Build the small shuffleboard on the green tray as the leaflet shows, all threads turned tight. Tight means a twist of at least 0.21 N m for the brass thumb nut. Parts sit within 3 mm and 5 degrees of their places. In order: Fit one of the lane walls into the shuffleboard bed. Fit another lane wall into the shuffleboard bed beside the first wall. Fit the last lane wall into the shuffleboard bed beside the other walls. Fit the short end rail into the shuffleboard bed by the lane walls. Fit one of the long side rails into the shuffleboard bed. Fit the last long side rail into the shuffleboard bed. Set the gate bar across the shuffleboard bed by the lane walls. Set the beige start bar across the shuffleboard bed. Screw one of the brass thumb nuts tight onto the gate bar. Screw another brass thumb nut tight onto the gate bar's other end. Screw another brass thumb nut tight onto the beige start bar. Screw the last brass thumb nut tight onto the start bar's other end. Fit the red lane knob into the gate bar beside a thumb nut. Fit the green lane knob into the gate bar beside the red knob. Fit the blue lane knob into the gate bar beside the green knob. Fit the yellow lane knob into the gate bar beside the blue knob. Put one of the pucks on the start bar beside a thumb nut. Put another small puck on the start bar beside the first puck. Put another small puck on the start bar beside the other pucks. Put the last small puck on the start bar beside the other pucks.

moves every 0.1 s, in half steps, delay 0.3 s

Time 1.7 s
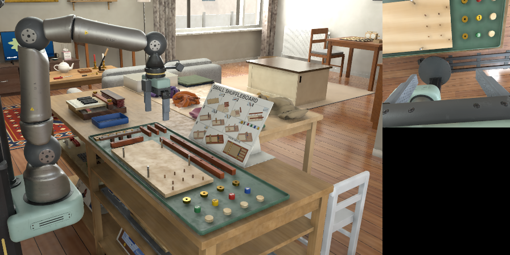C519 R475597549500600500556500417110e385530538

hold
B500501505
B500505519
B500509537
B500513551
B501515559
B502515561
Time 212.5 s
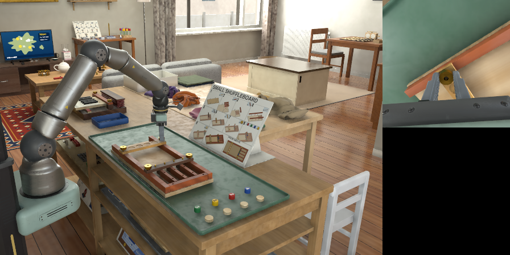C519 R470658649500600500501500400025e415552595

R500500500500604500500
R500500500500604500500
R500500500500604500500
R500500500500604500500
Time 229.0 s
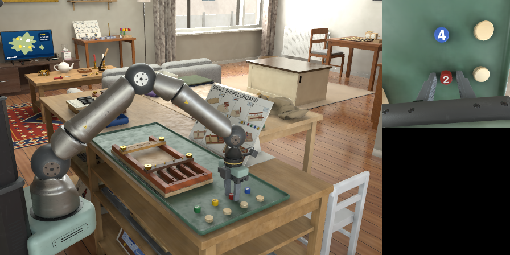C519 R540672544500600500556500417028e464564542

hold
R498468501
R495436506
R484418519
R473416535
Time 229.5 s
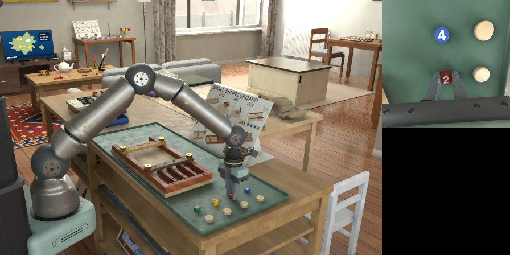C519 R540671544500600500556500417021e464564542

R456426552
R447446566
R440468577
R436484579
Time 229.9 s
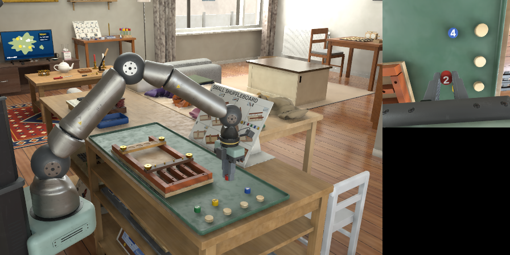C519 R535653550501600501556500417021e455556542

R435494580
R434498583
R434500583
R436502582
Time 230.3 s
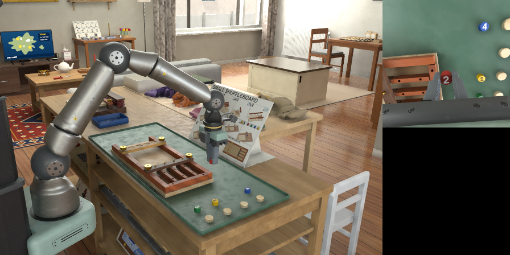C519 R521647567501600500556500417021e444549546

R435502580
R438504578e466496528
R447508566
R461512551
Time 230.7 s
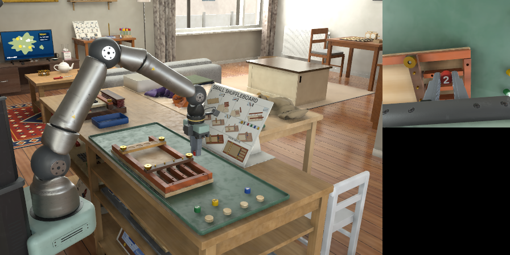C519 R506647585501600500556500417021e435546551

R477508527
hold
hold
hold
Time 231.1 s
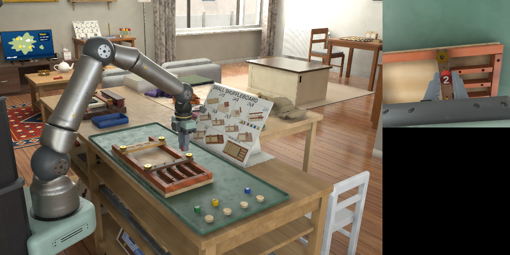C519 R496649598500600500556500417021e429545556

R500522500
R502542499
R503540500
R500526500
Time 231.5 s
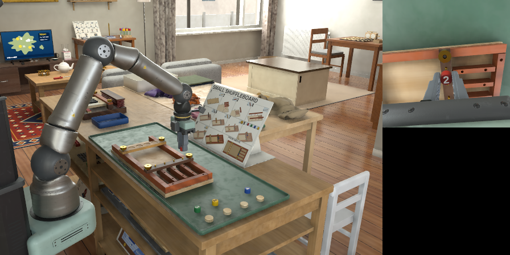C519 R495649598500600500556500417021e428545556

R500522500
R500518500
hold
R500502500
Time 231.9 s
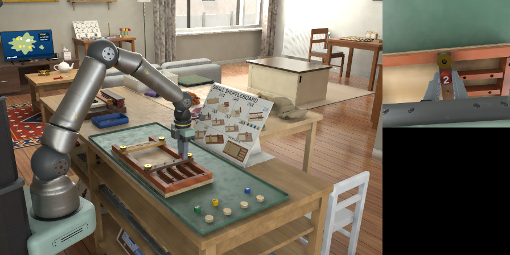C519 R495657598500600500556500417021e431548559

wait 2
R500502500500502500510
hold
R500502500500500500500
hold
